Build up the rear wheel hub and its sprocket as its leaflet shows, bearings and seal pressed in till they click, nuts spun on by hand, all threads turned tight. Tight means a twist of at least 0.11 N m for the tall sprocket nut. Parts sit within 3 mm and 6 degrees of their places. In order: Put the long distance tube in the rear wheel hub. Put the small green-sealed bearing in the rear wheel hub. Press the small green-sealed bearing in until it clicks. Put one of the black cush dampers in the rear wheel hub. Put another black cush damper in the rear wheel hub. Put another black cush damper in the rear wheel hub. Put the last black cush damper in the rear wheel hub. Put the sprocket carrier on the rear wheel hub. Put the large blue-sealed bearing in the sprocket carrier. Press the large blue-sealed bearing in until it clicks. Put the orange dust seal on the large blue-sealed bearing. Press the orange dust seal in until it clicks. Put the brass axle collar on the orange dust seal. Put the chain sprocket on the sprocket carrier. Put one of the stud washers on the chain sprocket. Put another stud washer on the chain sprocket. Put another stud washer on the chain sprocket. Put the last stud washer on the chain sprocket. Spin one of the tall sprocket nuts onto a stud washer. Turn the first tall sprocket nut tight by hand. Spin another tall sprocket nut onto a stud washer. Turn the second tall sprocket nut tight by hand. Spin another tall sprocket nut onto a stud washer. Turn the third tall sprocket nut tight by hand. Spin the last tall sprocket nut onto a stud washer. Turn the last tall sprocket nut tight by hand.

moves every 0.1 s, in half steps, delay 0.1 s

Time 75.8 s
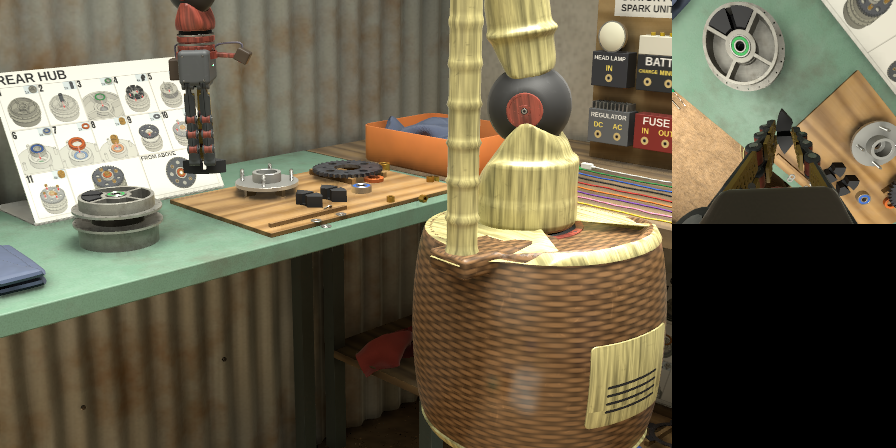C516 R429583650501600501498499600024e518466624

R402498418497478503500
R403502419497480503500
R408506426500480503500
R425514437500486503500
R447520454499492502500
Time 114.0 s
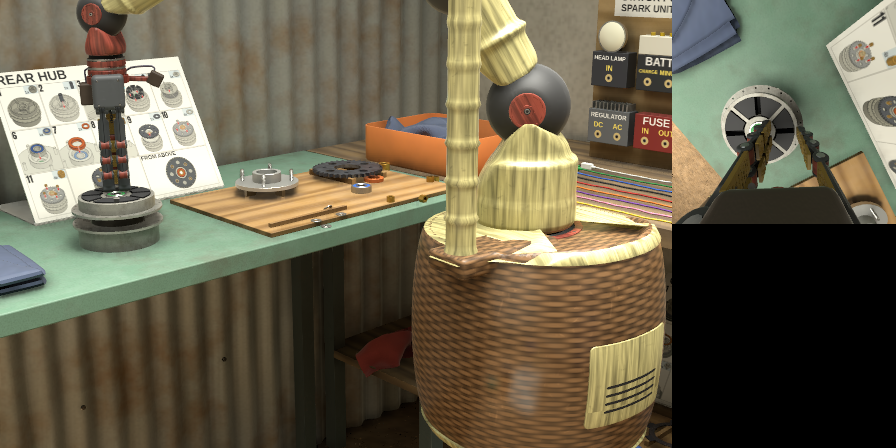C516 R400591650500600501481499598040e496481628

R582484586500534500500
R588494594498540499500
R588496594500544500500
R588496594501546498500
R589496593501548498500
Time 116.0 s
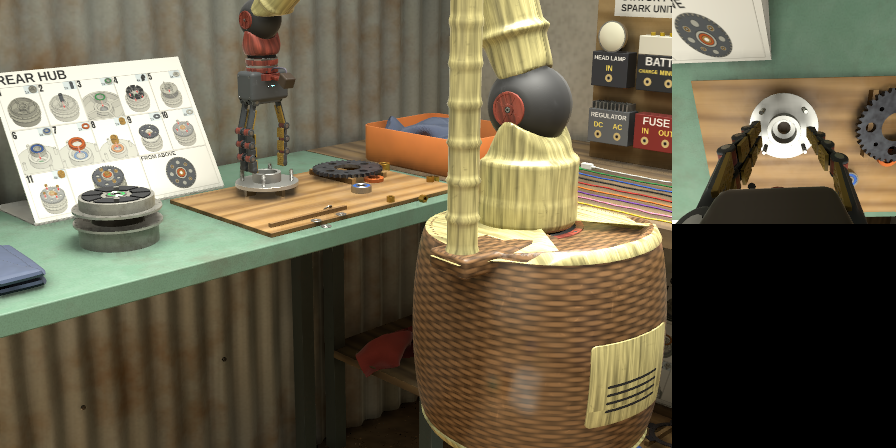C516 R458601713500600500575500566072e522475653

R503512500
R504504498
hold
hold
R503496500500500500472
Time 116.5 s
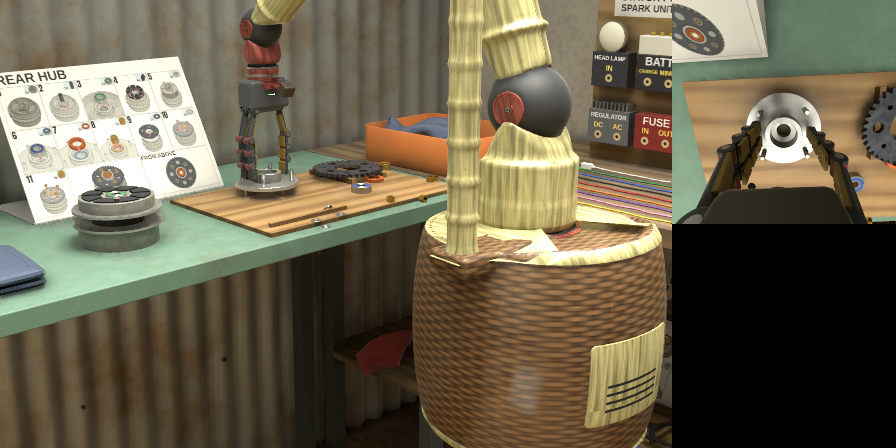C516 R458604713500600500575500566072e521475654

hold
hold
hold
hold
hold
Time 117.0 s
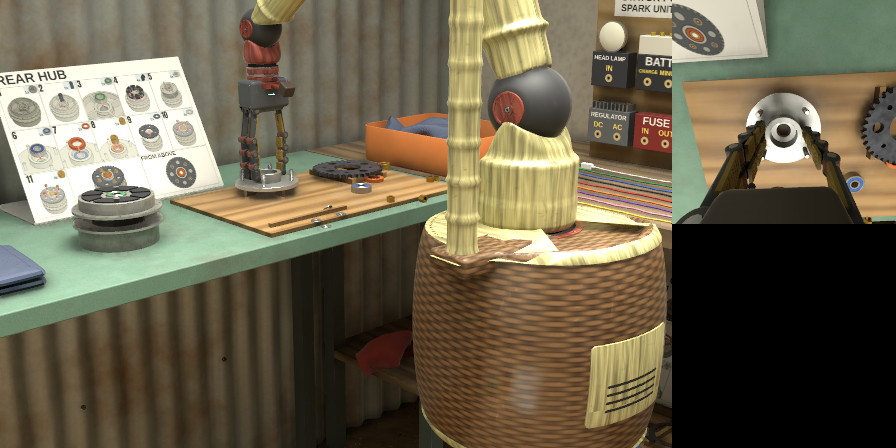C516 R458604713500600500575500566056e521475654

hold
hold
hold
hold
R500464497502502501500
R496428492502506501500
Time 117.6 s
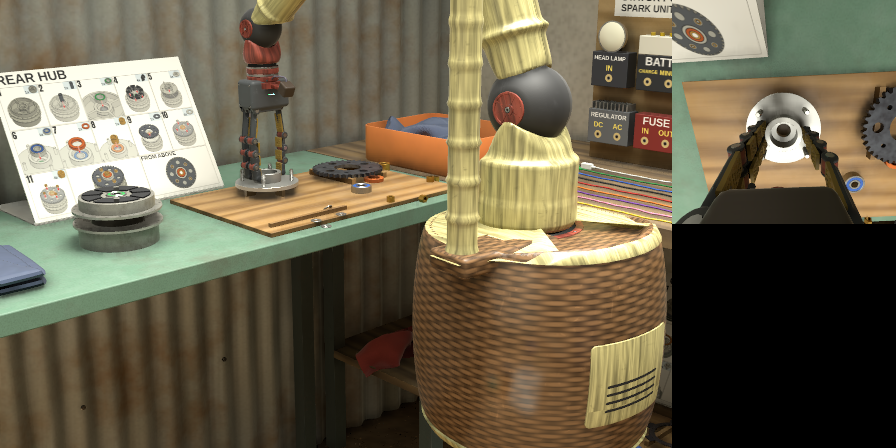C516 R458604713500600500575500566056e522475653

R484392479502510501500
R472388459500512500500
R450410435500516500500
R435440415500518500500
R426470402498518499500
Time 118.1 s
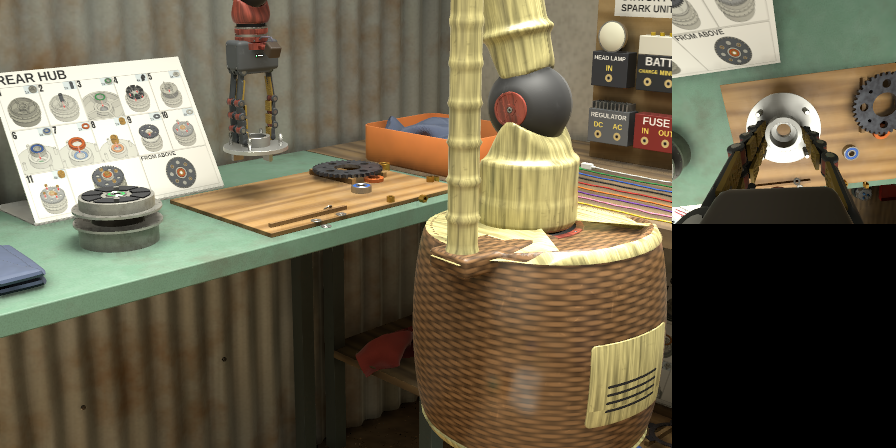C516 R450582702500600501582500557056e524467643

R423484399499518502500
R424494398499520502500
R424494398499520502500
R425494396499520502500
R424494398499518502500
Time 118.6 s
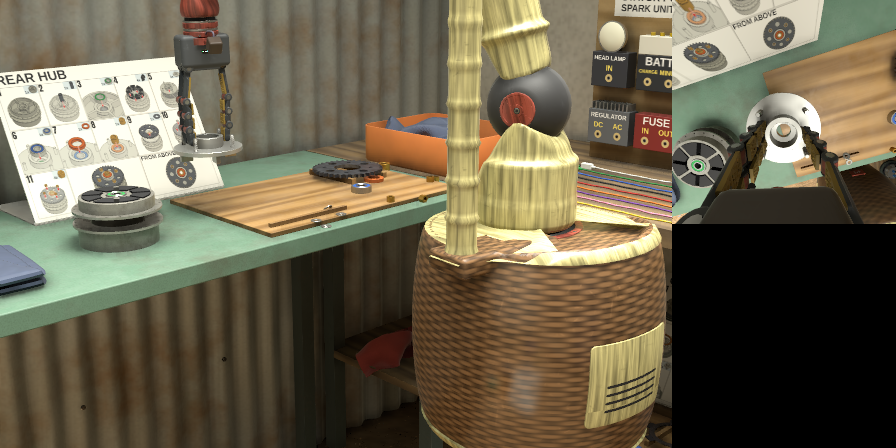C516 R429580676501600501591499542056e515469634

R424494398499518502500
R424494398500518503500
R424496398500516503500
R427496400499514502500
R435498412499512502500
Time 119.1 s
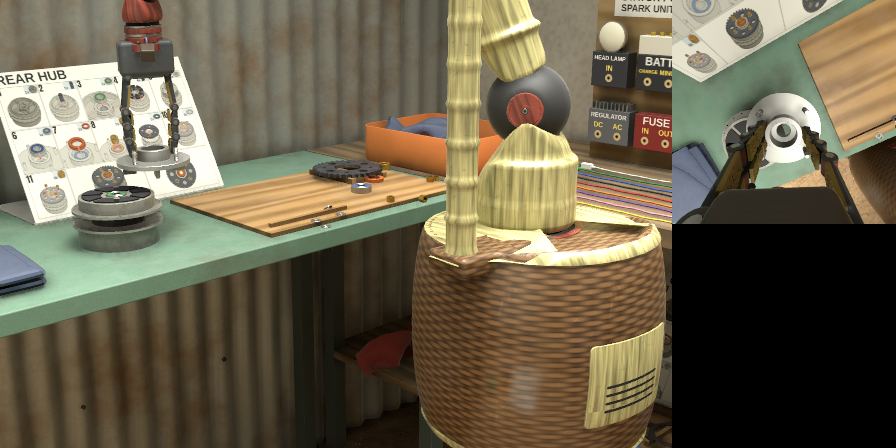C516 R408580650501600501596499527056e503474625

R449502429499508502500
R472510459
R492514485
R504510501
hold
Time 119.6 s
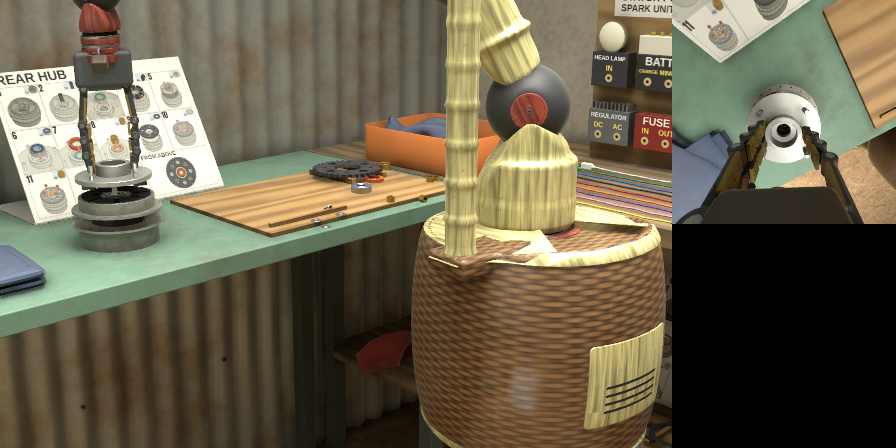C516 R399583637501600500597499522056e497479621

hold
hold
R502498501500502500500
hold
R503500503
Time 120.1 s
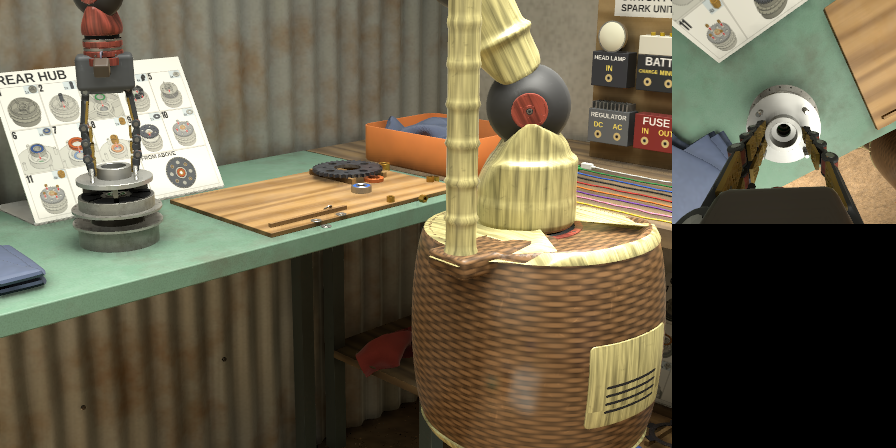C516 R399584637500600500598500522056e497479621

R503500500502498501500
R504500498502496501500
R504498498
R503496500499504502500
R503496500498508499500
